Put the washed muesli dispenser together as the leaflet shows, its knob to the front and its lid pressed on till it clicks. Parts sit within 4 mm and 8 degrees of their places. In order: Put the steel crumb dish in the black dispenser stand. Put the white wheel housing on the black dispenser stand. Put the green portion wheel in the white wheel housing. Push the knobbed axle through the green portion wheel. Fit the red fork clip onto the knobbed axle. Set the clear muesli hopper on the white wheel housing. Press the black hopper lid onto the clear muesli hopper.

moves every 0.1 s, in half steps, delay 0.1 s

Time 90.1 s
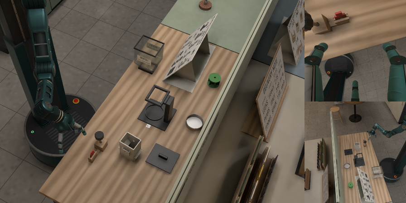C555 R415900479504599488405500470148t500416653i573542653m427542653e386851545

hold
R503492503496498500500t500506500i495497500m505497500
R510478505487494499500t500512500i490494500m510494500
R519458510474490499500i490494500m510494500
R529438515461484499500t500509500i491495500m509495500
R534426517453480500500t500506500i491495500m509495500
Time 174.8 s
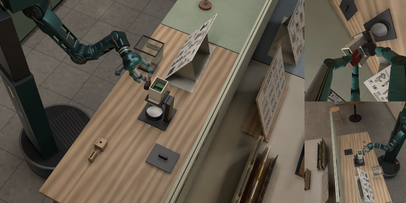C555 R510858543567566466510538592049t500482654i556533652m486508653e421866586

hold
hold
hold
hold
R504502499502510500500
R508504498504518499500
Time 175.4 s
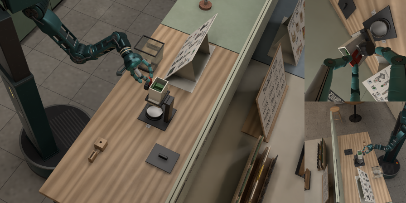C555 R512860544567566466510538592049t500482654i556533652m486508653e421867587

R510504498504518499500
R508506498504512499500
R504508497
R500510498
R500512498500498500500
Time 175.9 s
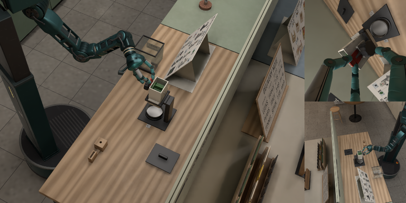C555 R513862543563567460521535591049t500482654i556533652m486508653e424864588

R500512498498494500500
R498514498496488501500
R497514496494484501500
R498516498496486501500
R498522498498492502500t500502499m501500499
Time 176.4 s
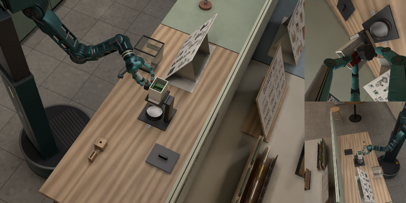C555 R513865543567565465512538592049t500483653i556533652m485508653e420867587

R500526500t500503498m501499498
R502530500501498504500t500503498m503498497
Rt500504498m506497497
R502528502t500504498m509495497
Rt500505499m511493497
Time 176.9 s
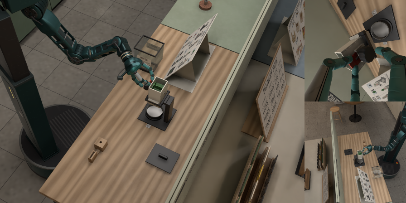C555 R513866542569563465511539592050t500484652i556533652m483510652e418868587

Rt500505500m512493498
Rt500499500m510494497
Rt500496499m508496497
Rt500493497m505497495
Rt500492496m500500496
Rt500492498m497501497
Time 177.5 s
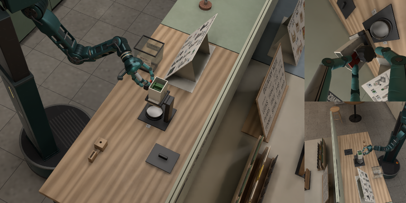C555 R513866543569564466511538592052t500481651i556533652m484509653e418868587

Rt500493501m497502498
Rt500498505m499501499
Rt500501505m500500501
Rm500500502
Rm501499502
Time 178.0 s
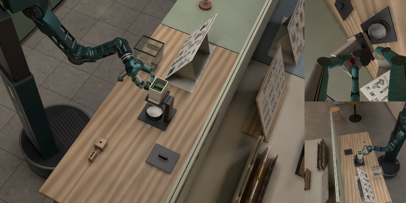C555 R513869543567566466510538592058t500476653i556533652m481511650e418868587

hold
hold
hold
hold
hold
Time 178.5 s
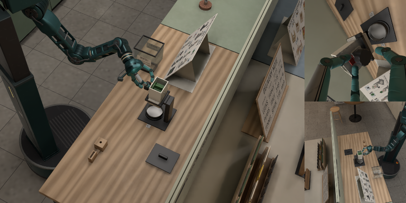C555 R513869543567566466510538592056t500476653i556533652m482511652e418868587

hold
hold
R495492503
R486484509
R474474513
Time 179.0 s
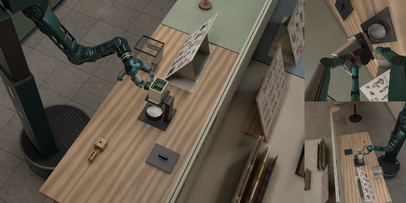C555 R512868543567566466509538592057t500476654i556533652m482511652e418868587

R467468517
R469470517m500500501
R478480513
R489490506
hold
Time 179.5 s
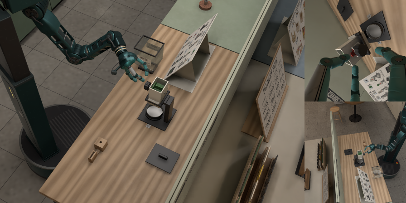C555 R505861547567566466509538592057t500475654i556533652m481511653e416870589

hold
R499496515500494500500t500491499i477487501m490506500
R497494535502488500500i472484500
R494492560502480502500
R492488581503472504500
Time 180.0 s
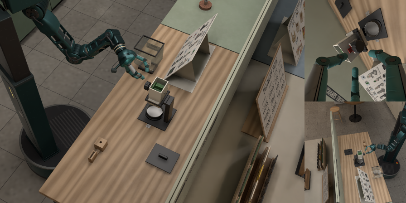C555 R504860552569566471503537593053t500468653i536521653m474515653e415870590

R491492594505468505500
R492494600505466505500
R492498602505466505500
R492500602505466505500
R492500602505466505500
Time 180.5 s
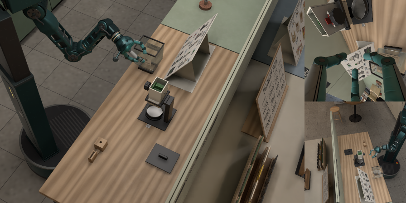C555 R502859580571570495474533590050t500466653i529517653m472516653e411872595

R492500600505466503500
R492502600505466503500
R492506600505466505500
R493520597507466505500
R493534593507464505500
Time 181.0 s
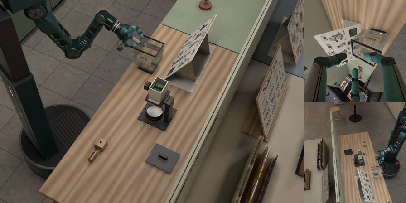C555 R499861611565573522442528577050t500466653i529517653m472516653e409873601

R495548583505466505500
R494554571505468503500
R496544552505476503500
R496530531502484502500
R499516515502492500500
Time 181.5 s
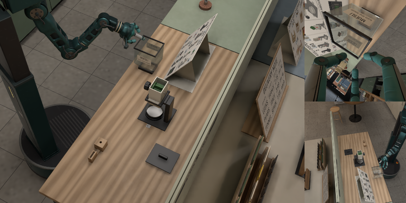C555 R498872629554574540424523561050t500466653i529517653m471516653e403875601

hold
hold
hold
hold
R500510500t500506500i495497500m505497500
R500522500
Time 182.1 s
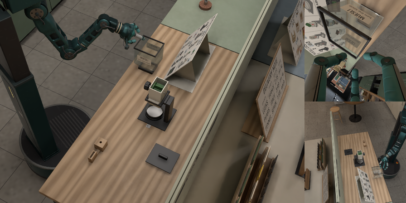C555 R498874629554573541423523560048t500467653i528516653m472516653e402875601

R500528500t500506500m505497500
R500528500t500506500i495497500m505497500
R500528500t500506500i495497500m505497500
R500530500t500506500m505497500
R500528500t500506500i495497500m505497500
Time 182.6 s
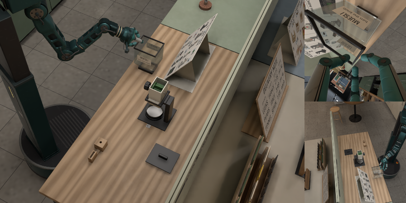C555 R498881629554573541423523560031t500477653i521512653m479512653e399876600

R500524500t500506500i495497500m505497500
R500514500502500502500t500506500i495497500m505497500
Rt500506500i495497500m505497500
R500500500500500500500t500506500i495497500m506497500
Rt500506499i495497499m506497499
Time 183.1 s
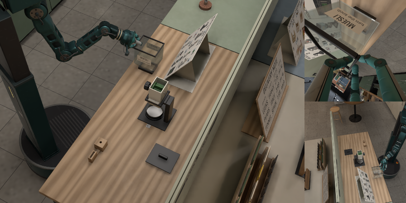C555 R498885629554573542423522560014t500486653i514508653m486508654e397877599

Rt500506500i495497500m507496499
Rt500501500i495497500m507496499
Rm507496498
Ri495497500m509495498
Rt500504499i498499499m505497498
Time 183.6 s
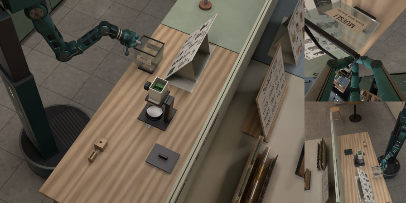C555 R498885629554573542423522560007t500487654i509505653m490506654e397877599

Rt500517491i483490488m519489487
Rt500529482i470483473m531482472
Rt500536473i463478461m539478459
R500496500i464479463m536479462
R500482500
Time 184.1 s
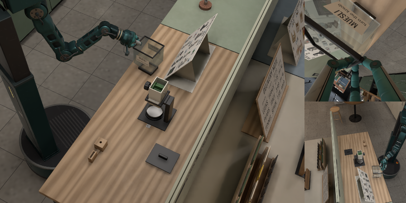C555 R498886629553574542423522560000t500489653i506503651m496502651e397877599

R500466500
R503452495500504498500
R503442487498510498500
R509432476497520496500
R516428466497528496500
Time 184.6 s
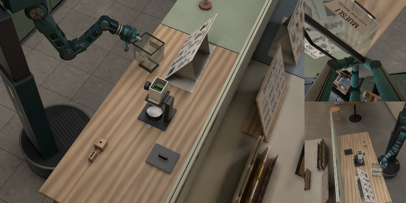C555 R499874627556574538427522564000t500489653i506503651m496502651e402875600

R517426464497532496500
R517424462497534496500
R519424461497534496500
R519424463497534496500
R517424464498534498500
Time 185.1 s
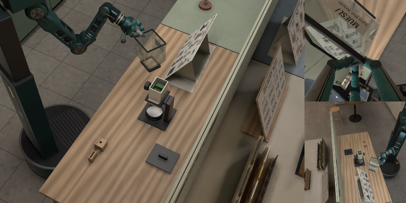C555 R505852615567572516453524585000t500489653i506503651m496502651e419867608

R517424462498534498500
R519424461497534496500
R519424461497532496500
R519424461495532497500
R518426460495534497500
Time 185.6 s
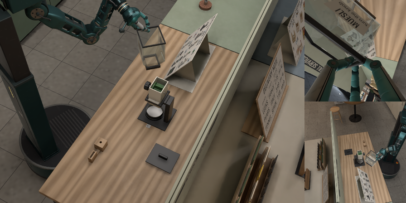C555 R509834605570571496480525595000t500489653i506503651m496502651e432856613

R522430457498536498500
R524436450498538498500
R529446441495538497500
R532458436495538497500
R535470432497538496500
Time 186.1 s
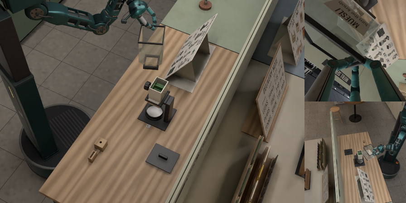C555 R517817590565570470514527595000t500489653i506503651m496502651e446839614

R536480427497538496500
R536492425495536497500
R536500425496536499500
R536502427498534498500
R535502430497530496500
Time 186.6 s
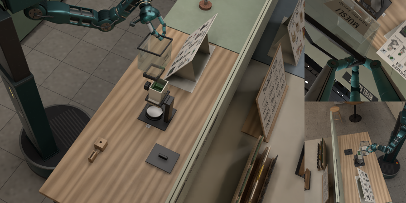C555 R527814569551569448547528584000t500489653i506503651m496502651e455825607

R526502446498524498500
R517500464498518498500
R507498482
R502498498
R498498502
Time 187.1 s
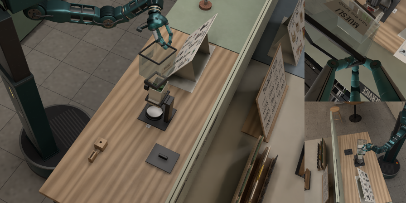C555 R532815558543567440561528574000t500489653i506503651m496502651e460813600

hold
hold
hold
R498500500498494502500
R496500501500488502500
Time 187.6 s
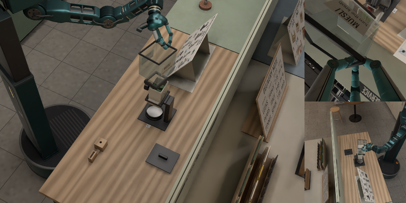C555 R532815558544567441559528576000t500489653i506503651m496502651e460814600

R496502501502482502500
R496502499502478502500
R496502499502480502500
R496502499502484502500
hold
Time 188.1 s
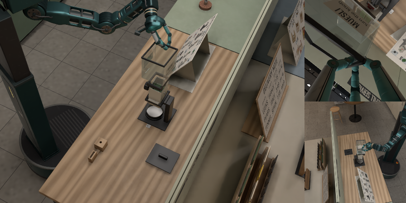C555 R532817558553570452545525586000t500489653i506503651m496502651e458822598

hold
hold
hold
hold
hold
hold
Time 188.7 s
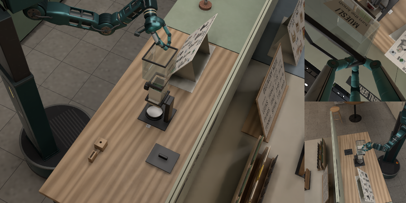C555 R532817558553570452544525586000t500489653i506503651m496502651e457822598

hold
R496496503
hold
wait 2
R498502500500498500500
R498506500500496498500
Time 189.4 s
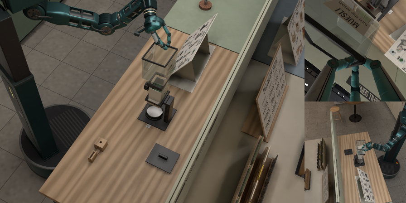C555 R531817558553570453544525586000t500489653i506503651m496502651e457823598

R498508500
R498508498
R499506496
R500502492
R501502494
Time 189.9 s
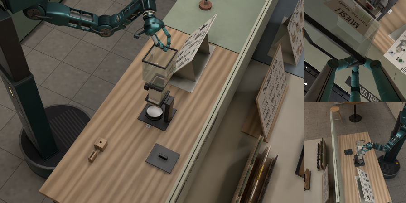C555 R532819558555570454543524587000t500489653i506503651m496502651e456825597

R501502496
R501504496500500502500
R500504492505500503500
R502504487507500503500
R503504485509500504500
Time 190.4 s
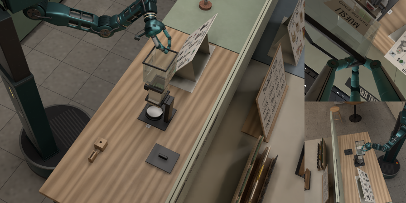C555 R532821555554572456543522588000t500489653i506503651m496502651e457824595

R502502487507500503500
R500500492504500501500
R500500498502500502500
R498498500
hold
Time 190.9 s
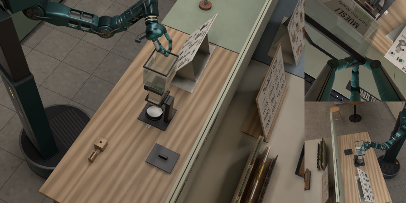C555 R533822553553575461542517589000t500489653i506503651m496502651e458822592

hold
R498500500500500500500t500518488i478487482m520488483
Rt500489497i510506500m491505500
Rm491505500
Rt500489496i511507501m489506501
Rt500489500i509505502m487508503
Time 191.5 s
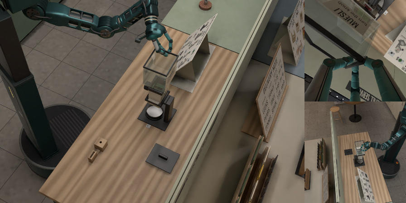C555 R533822553553575461542517589008t500483650i510506650m492505650e458822592

Rt500496502m488507502
Rt500500504m494503501
Rt500504503m499500501
Rm502499500
R500500500
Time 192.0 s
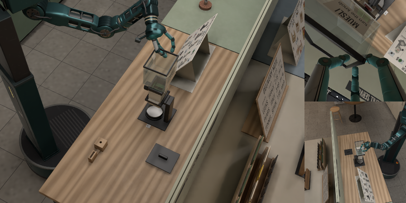C555 R533822553553575460542517589029t500476652i518511652m479512653e458822592

hold
hold
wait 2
R500482500t500495500i505503501m496502500
R500464500t500492500i508504501m493504500
R501448506
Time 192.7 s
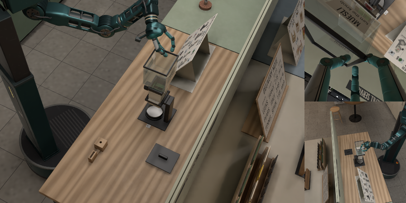C555 R533819553553575460542517589031t500476653i520512652m479512653e458821592

R503444516500496502500
R513476544502490502500
R523516573503484504500
R522544587503482504500
R511554592505480503500
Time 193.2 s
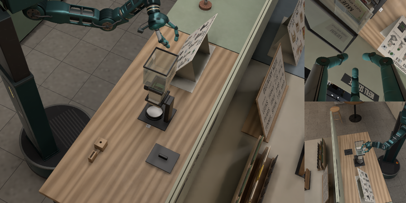C555 R537816567554577467533516593044t500470653i526515653m474515653e460815599

R491558586505478503500
R469562576503480504500
R453564569503480504500
R446564566505482503500
R442564565505482505500
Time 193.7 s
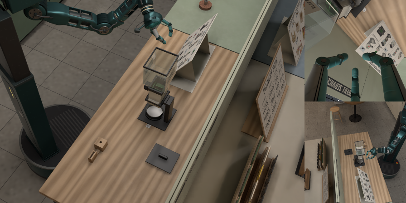C555 R528833589557580481514514598044t500470653i526515653m474515653e450835608

R441564563503482505500
R443564563503482504500
R443564563503482504500
R443564563505482505500
R443564563505482505500
